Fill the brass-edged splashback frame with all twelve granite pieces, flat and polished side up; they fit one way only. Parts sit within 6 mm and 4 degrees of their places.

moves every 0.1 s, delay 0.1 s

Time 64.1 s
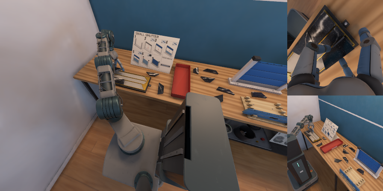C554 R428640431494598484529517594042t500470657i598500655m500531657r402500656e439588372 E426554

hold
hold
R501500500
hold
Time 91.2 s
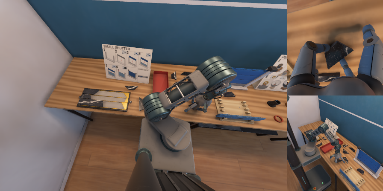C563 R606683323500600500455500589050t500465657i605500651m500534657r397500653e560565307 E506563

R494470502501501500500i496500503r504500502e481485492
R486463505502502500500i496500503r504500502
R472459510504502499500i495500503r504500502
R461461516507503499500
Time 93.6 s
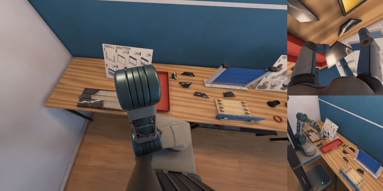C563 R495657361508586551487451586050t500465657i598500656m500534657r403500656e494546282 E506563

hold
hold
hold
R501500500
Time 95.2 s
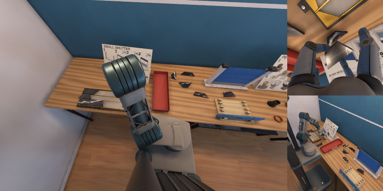C563 R467661364508593537491464593050t500465657i598500656m500534657r403500656e482550294 E506563

R456505496493503502500e481508517
R456505492492503502500e483508517
R456504489491504502500e484508517
R457504485490504502500e486508516
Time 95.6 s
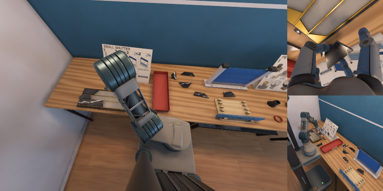C563 R448664361508596525498475597050t500465657i598500656m500534657r403500656e474554301 E506563

R459504481490504503500e488507514
R463503476490504503500e492506513
R467502473490504503500e495505512
R473502471490503504500e499504511
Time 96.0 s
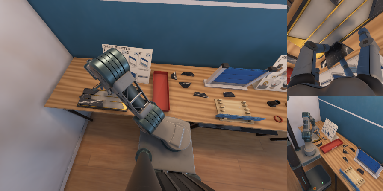C563 R431666351506599510505489599050t500465657i598500656m500534657r403500656e470557307 E506563

R478501469490503504500e502502509
R484500469491503503500e504501508
R488500470492502503500e506500508
R493500473493501503500e507500507
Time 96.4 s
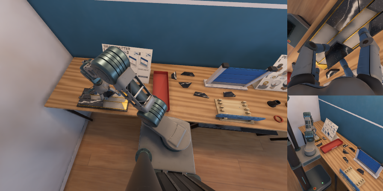C563 R424666338503600498509502600050t500465657i598500656m500534657r403500656e471557310 E506563

R496499476493501503500e508499505
R498499479494501502500e508500504
R499499482495500502500e507500504
R500499486t500508498e506499503
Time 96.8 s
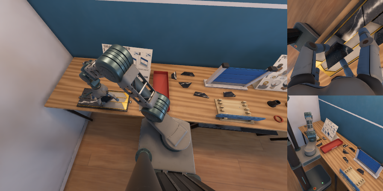C563 R422666329500599490510510599050t500465657i598500656m500534657r403500656e474557311 E506563

R500499490498500501500e504499502
R501499494498500501500
R501499498
R500499499
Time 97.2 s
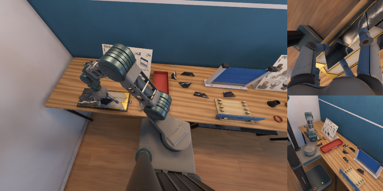C563 R422666326499599487510513599050t500465657i598500656m500534657r403500656e475557312 E506563

hold
hold
hold
R501502500
R501507500500501500500
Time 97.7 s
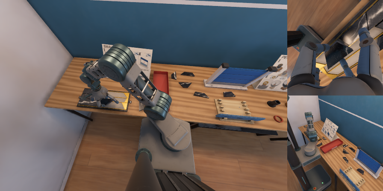C563 R422666325499599487510513599050t500465657i598500656m500534657r403500656e475557312 E506563

R501514500
R500519500
R500517500
R500510500500500500500
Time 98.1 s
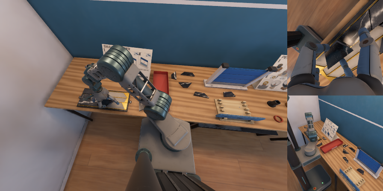C563 R422673325499599487511513599050t500465657i598500656m500534657r403500656e472560313 E506563

R501504500
hold
hold
hold
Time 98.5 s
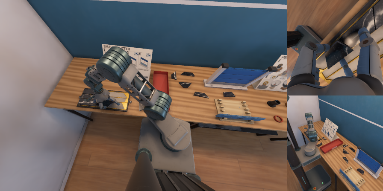C563 R423675325499599487511513599050t500465657i598500656m500534657r403500656e472561314 E506563

hold
R501499501t500506498m500488495
R501499502m500489496
R501500502t500505499m500490497r499500499
R501501502500500499500i502500499m500491497r498500499
R501504501t500505499i503500498r496500498
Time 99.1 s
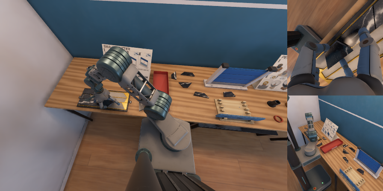C563 R423675326499599487511513599051t500464658i598500656m500534657r402500655e472561314 E506563

R500507500i505500498m500492497r495500498
R500509500t500505499i505500498r495500498
R500508500i504500498r496500498
R500506500t500504499i503500498m500492498r497500498
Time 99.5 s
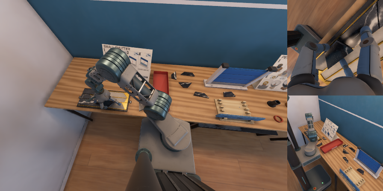C563 R423679326500599487511513599051t500464658i604500653m500534657r396500653e470563315 E506563

R499503501i503500498
R499501502
R499500503r498500499
R499500502502500500500
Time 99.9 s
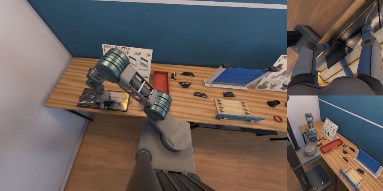C563 R422680327499599487511513599051t500464658i606500651m500534658r394500652e469564315 E506563

R499501501504501500500
R500502499507501499500i501500499m500494498
R500502498509500498500
R500502498508500498500
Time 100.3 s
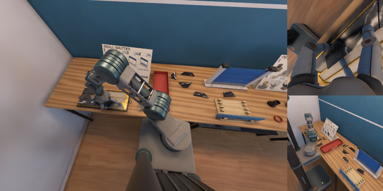C563 R422680327500600496511504599051t500463658i607500650m500533657r393500651e468562311 E506563

R499502499506500499500t500504499m500496499
Rt500501500m500499500
R500501500t500499500m500501500
Rt500497500m500503500
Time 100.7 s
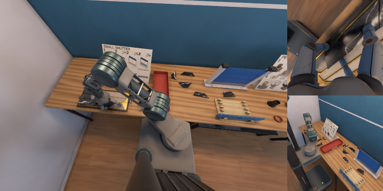C563 R422681327499600501511499599053t500462659i608500650m500534658r393500651e468562309 E506563

Rt500495500m500505500
Rt500496499i508500495m500506500r492500494
Rt500499499i510500493r488500491
Rt500501499r487500490
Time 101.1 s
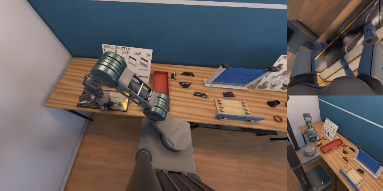C563 R422681327500600501511499599063t500458658i614500646m500539658r387500646e467562309 E506563

Ri511500491
Rt500501500i507500494r494500495
Ri505500496
hold
